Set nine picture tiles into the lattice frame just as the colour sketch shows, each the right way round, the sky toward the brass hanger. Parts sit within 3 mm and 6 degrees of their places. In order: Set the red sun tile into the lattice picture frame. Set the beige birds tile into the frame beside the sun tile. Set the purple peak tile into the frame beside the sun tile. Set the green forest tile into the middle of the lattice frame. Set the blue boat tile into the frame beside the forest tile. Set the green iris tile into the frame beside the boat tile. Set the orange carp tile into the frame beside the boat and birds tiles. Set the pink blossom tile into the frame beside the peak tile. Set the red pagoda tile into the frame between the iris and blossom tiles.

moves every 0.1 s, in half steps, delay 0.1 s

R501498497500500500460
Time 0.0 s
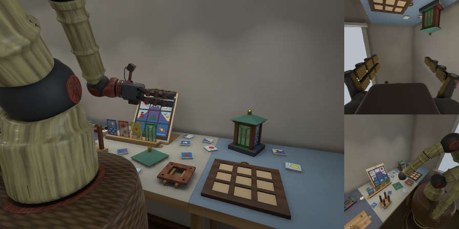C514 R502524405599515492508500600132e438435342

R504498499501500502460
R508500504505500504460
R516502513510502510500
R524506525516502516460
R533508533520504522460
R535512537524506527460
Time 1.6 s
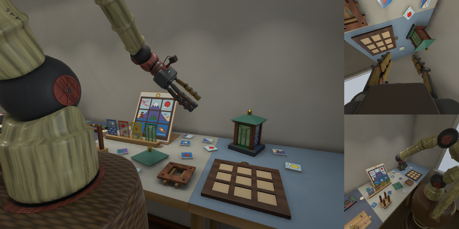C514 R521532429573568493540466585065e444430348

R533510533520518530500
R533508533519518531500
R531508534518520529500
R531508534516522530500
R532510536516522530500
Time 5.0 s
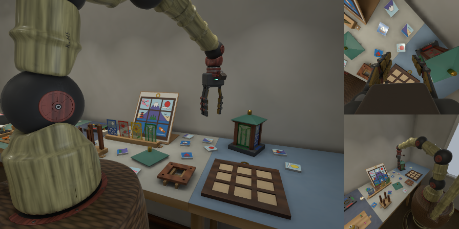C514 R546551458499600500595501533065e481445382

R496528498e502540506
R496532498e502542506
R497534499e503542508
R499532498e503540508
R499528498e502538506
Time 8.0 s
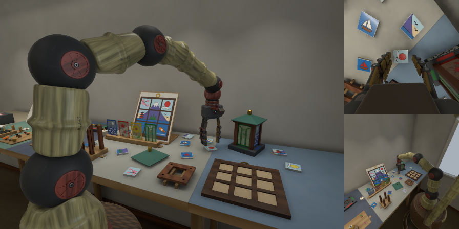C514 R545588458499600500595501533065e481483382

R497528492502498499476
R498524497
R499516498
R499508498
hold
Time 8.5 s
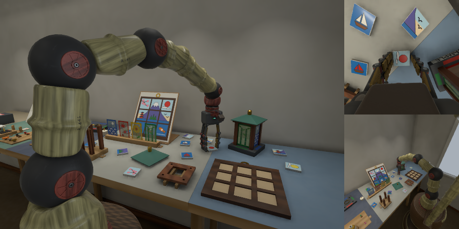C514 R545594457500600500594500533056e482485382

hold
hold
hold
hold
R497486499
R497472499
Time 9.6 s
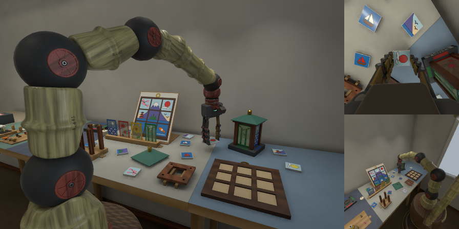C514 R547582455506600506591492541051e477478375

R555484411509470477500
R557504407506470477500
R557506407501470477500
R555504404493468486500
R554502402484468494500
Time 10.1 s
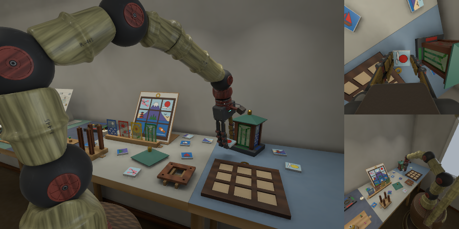C514 R561578433520596518574473562051e471472359

R557504403479470505500
R555506404476470511500
R555506404479470515500e560522500
R552510403480472516500
R543522417484474516500
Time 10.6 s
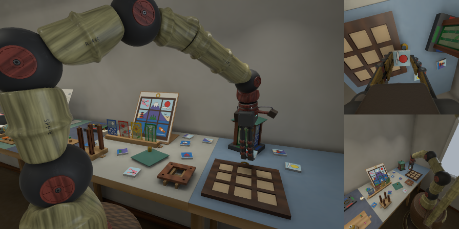C514 R573580412514599509556484581051e480474356

R533532438487478514500
R517538464491486511500
R506528484495492506500
R498512497
hold
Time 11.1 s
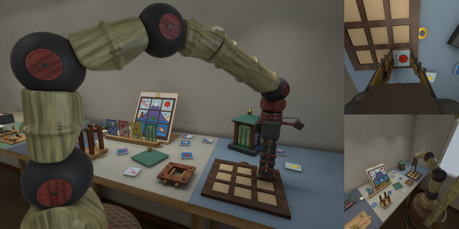C514 R582588396500600500541500591051e492480356

R497496499500500500500
hold
hold
R499500503
R498504504502498499500
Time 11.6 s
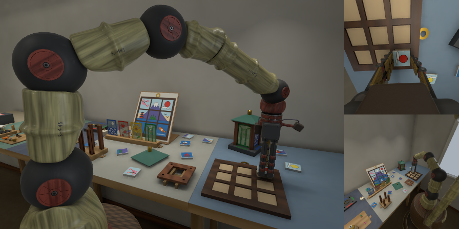C514 R582589396500600500540500591051e493480356

R498508504
R497508502
R498506501
R497506499
R499504498
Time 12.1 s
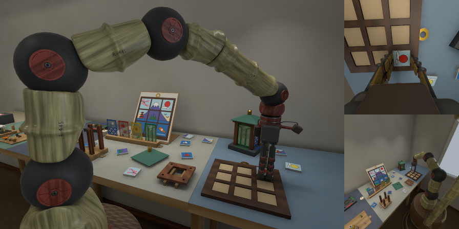C514 R582591397500600500540500592051e494481357

R499506498500500500510
R499506498500500500505
R499504498
hold
hold
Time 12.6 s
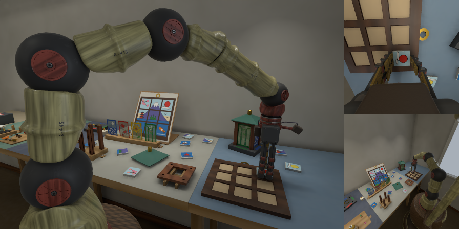C514 R582591397499600500540500592054e494482357

hold
hold
hold
R496492498
R496478498501500497510
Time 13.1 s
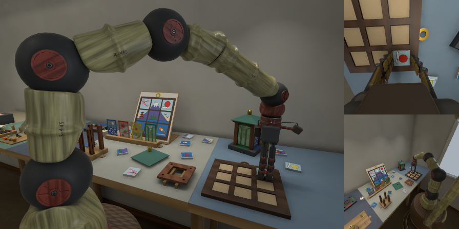C514 R582591397499600500540500592056e494482357

R494452502505500489500
R487430509510500479500
R464420525514500471500
R442428543519500468500
R426454561522500468500
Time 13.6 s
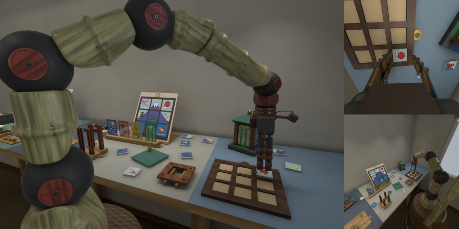C514 R580580399512599505539490592064e483474353

R419480573526500470500
R420498582526500475500
R425500588527500479500
R431500594524500486500
R437500599520498494500
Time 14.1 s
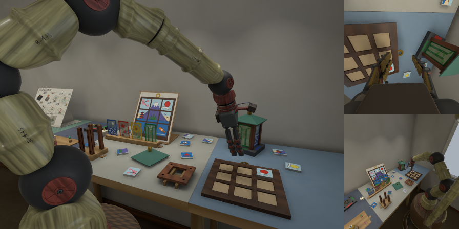C514 R561575418536590525534463586066e458469346

R446500605514498503500
R453504608508498512500
R462504611498498518500
R470504611490498524500
R481502606482498527500
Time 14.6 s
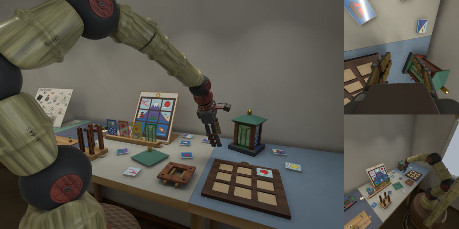C514 R548576444534588533535456583066e459470353

R488504598480500528500
R495502588480500524500
R501504579480500521500
R504504573481500518500
R507512566483500517500
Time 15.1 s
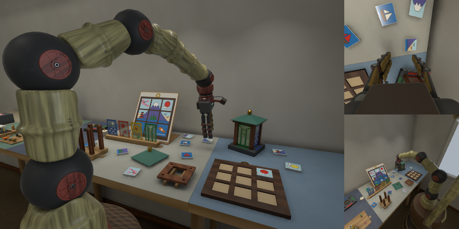C514 R545578468514598516542480589066e474477378

R503524561483500514500
R503532547485500513500
R501530526488500511500
R498520508495500506500
R497506499498500501500
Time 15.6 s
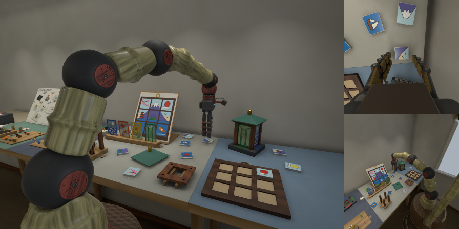C514 R547584482501600501543499590066e486491397

hold
hold
hold
Re498540501
hold
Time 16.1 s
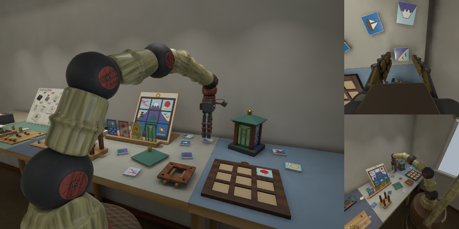C514 R547585482500600500543500590066e487492398

R496500498
R496510498
R496522498500498500500
R497528499
R497528499500498500476
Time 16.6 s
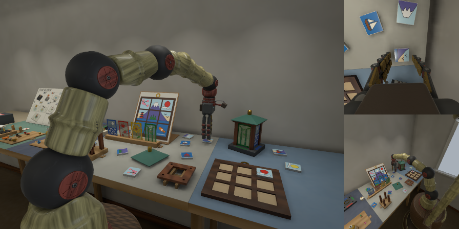C514 R547588482500600500543500590066e487494398

R497522499
R496516498
Re498536501
hold
hold
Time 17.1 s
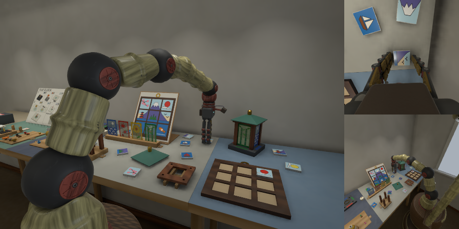C514 R547594482500600500542500591060e487497399

hold
hold
hold
R499484498
R498470497502500499500
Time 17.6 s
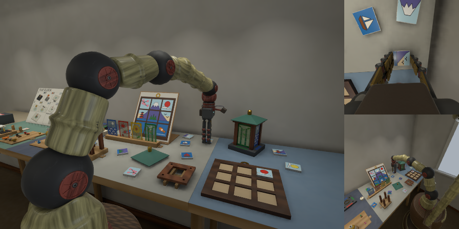C514 R547594482500600500542500591051e487498399

R497446492510500493500
R496430483518500488500
R491426462524500481500
R489436442524500481500
R487456421524500479500
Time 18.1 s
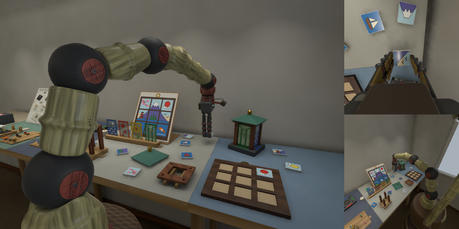C514 R546582479507599510542488590051e480487389

R487474404526500477500
R486490391526500475500
R491496385523500474500
R500498384517500476500
R510500384508500480500
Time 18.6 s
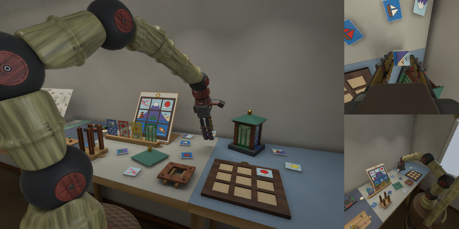C514 R544577455527591533536459584051e462474359

R518502385500502486500
R524502386493502490500
R530502385488504496500
R535500386484504499500
R544500387482504502500
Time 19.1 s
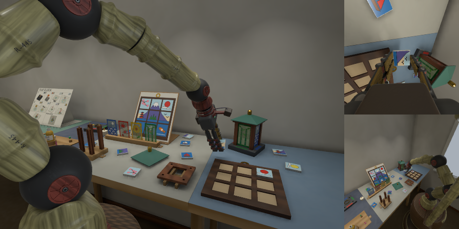C514 R548578427538586534531454583051e451471342

R549502391478502508500
R557502395475502517500
R563502398473502524500
R570504403472502529500
R573506408474500533500
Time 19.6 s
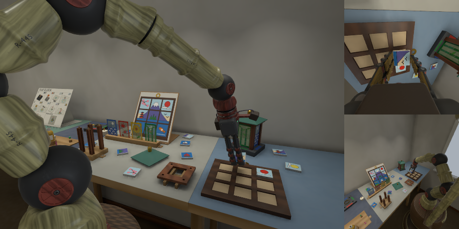C514 R560579400529594518536472589051e457469342

R568514419478500532500
R556528433483500529500
R536532453489500522500
R516528474491500516500
R505516489
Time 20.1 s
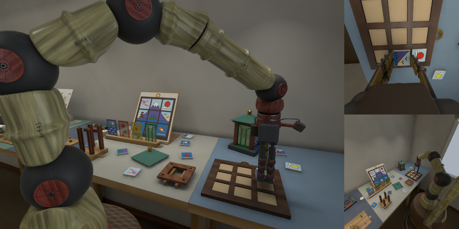C514 R575585382503600502539497592051e482474348

Re534472511
R499498498500500500500
hold
hold
hold
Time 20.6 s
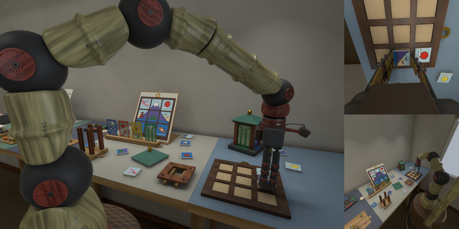C514 R576588381500600500539500592051e485475349

hold
R497500502
R495506503
R493510505
R494510502
R496508501
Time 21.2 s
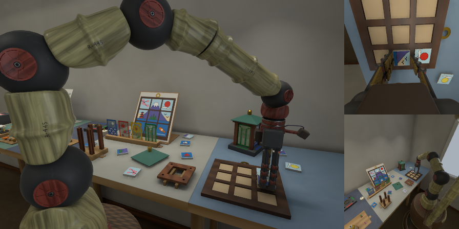C514 R576589381500600500539500592051e486476349

R497506499
R499504498
R497504499500498500510
R497502499500498500505
hold
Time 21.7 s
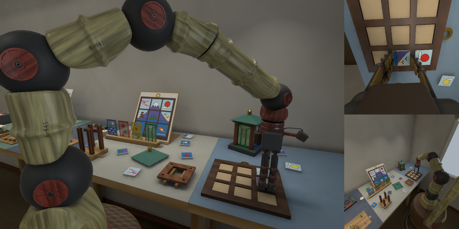C514 R575591382500600500539500592051e486477349

hold
hold
R496500498
hold
hold
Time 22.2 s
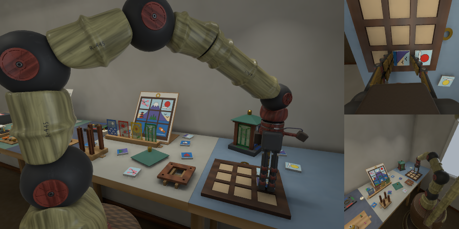C514 R575591382500600500539500592055e487477350

R496488498
R496474498502502499503
R495450503503510493500
R490432514506518488500
R480424538509526484500
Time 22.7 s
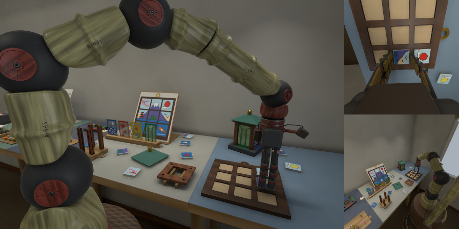C514 R575589382500600500540500592056e484475349

R472434561512532482500
R464456578515534483500
R460476586517534486500
R458492587521532488500
R461496588522532490500
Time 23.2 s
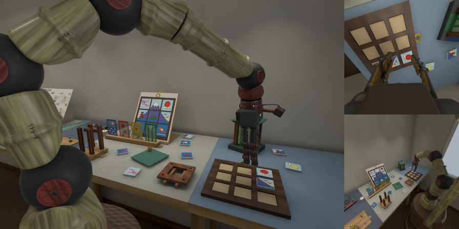C514 R568575397516598508562483576059e469468348

R460498583523532491500
R460498583524532493500
R459500582525532495500
R460498583527532496500
R461498581529530500500
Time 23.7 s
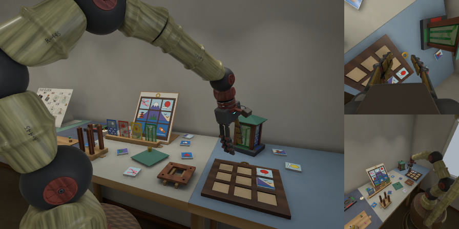C514 R559575419528594520579466551059e461468349

R462498582528530502500
R459498582526532509500
R459500584522532514500
R459500584515530519500
R460502583510530522500
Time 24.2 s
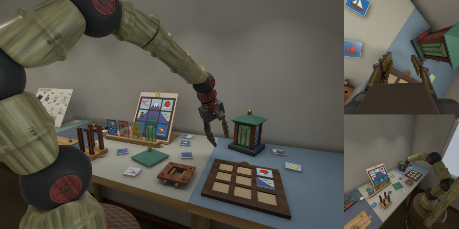C514 R549575440532590530590462519059e459469352

R459500582505532525500
R461500581504532527500
R460500579500530524500
R460500579497530524500
R459498582494532523500
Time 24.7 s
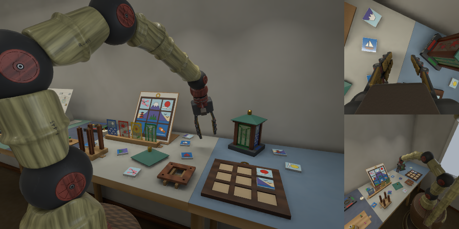C514 R540576460521594526598480491059e465471365

R459500582494534523500
R457502583493534522500
R456502584489534520500
R455504587488532518500
R457510586487532516500
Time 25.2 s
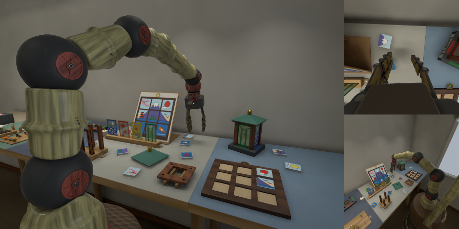C514 R529577481509599514593497464059e471478385

R462522575487530514500
R469530560488526511500
R481530535492518506500
R491522516495510503500
R497510499498504501500
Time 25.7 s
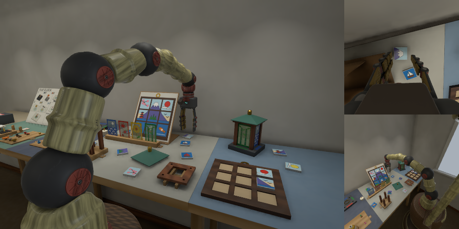C514 R521584499501600501582500443059e475491405

hold
hold
hold
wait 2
R499496498
R501496497
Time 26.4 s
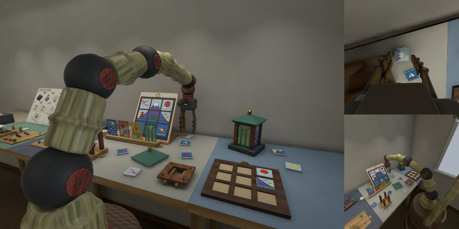C514 R521585499500600500581500441059e475493406

hold
hold
R499496498
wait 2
R499504498500498500500
R499510498500496500500
R498518497
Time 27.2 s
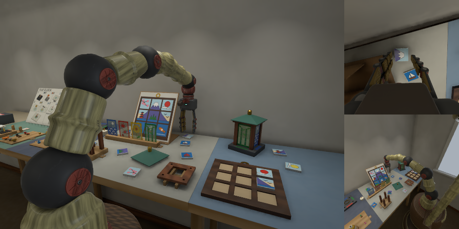C514 R521586499500600500582500442059e475493406

R498518497
R499520498
R499518498
R499518498
R498514497
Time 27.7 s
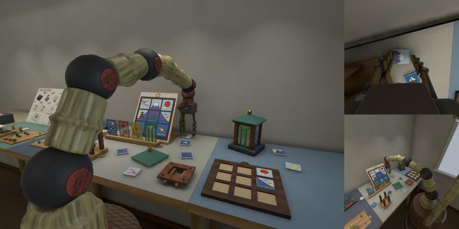C514 R521591499500600500582500443059e476495407

R499508498
hold
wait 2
R501496497500500500483
Re501522504
hold
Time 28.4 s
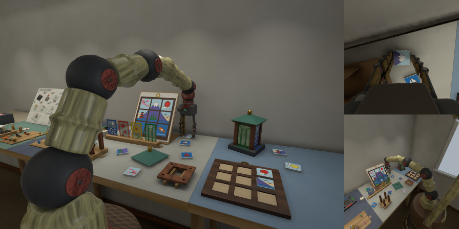C514 R521593499500600500582500443059e476496408

R498496497
hold
hold
hold
hold
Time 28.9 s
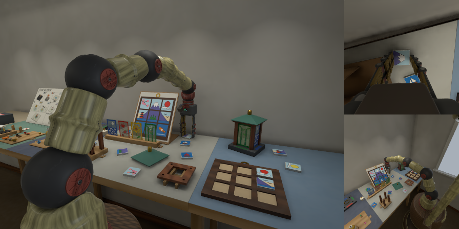C514 R521593499500600500582500443051e476496407

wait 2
R499484498
R499470498502498499500
R501448494506490498500
R505434487511480495500
R514426468513470491500
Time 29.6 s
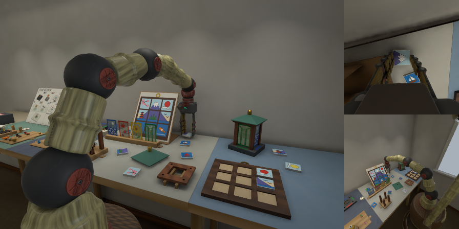C514 R521589499501600501583500445051e475494406

R522434448514466488500
R531454432514464485500
R537476423511464485500
R538492421510464483500
R537498423509464482500
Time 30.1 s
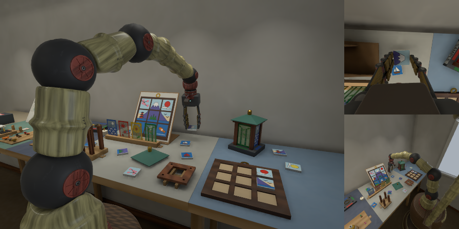C514 R526576489508599514595497468051e471479388

R535500425508466480500
R534500426505466479500
R535500425502466479500
R535500427501466477500
R535500427499466477500
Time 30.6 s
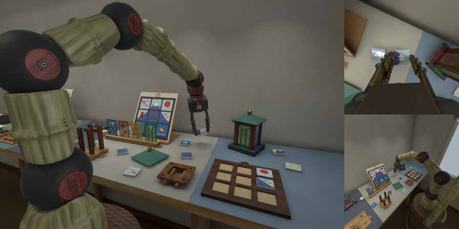C514 R536577468518595526598481500051e466473370

R535500425494466477500
R536500422488464482500
R534500423484464487500
R533500424480466492500
R533500424478466496500
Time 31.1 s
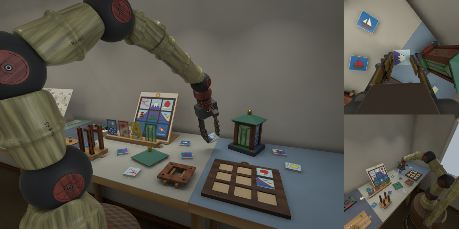C514 R545578449525593528589467531051e464470359

R535500425477466499500
R535500425476466500500
R533502424475466503500
R533500424476466504500
R535500420480466506500
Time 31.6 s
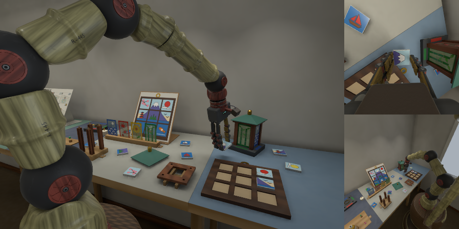C514 R554579431519597516574475562051e468469357

R536502419481464508500
R535506417482464510500
R535510420482464510500
R529522429485468510500
R522532444488474511500
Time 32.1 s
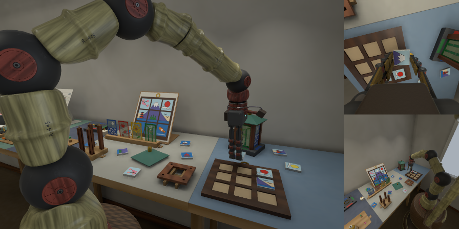C514 R563581411507600506552491585051e476470356

R513532467491482508500
R506524484495488506500
hold
R496502498500498500500
hold
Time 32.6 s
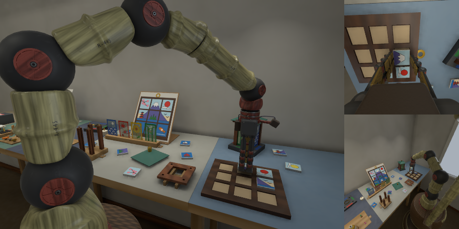C514 R567588403499600500539501592051e484473357

hold
hold
R497504502
R496510505
R495512503
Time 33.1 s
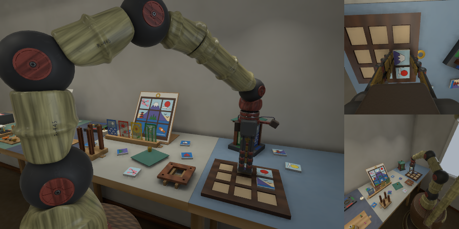C514 R567589403500600500539500592051e484473357

R498510501
R497508499
R496508498500500500510
R497504499500500500505
Re493526497
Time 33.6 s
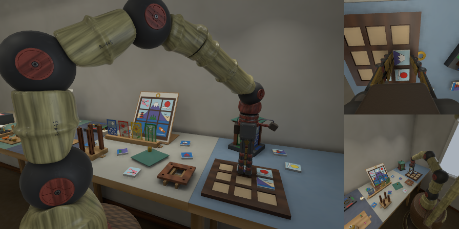C514 R567591404500600500539500592051e485474358

Re492524496
hold
hold
hold
hold
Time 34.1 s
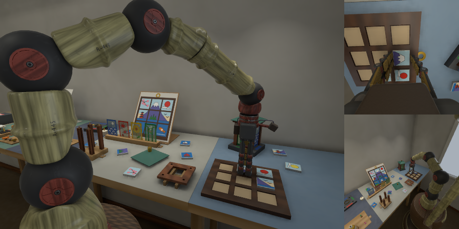C514 R567591404500600500539500592056e484477358

hold
hold
R496498498502500499486
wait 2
R496498498500500500500
hold
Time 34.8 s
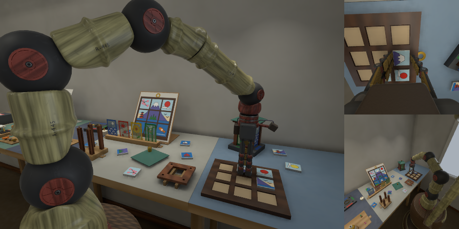C514 R567591404500600500539500592055e484477357

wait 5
R497498499
R497496499
hold
R496498498
R496500498
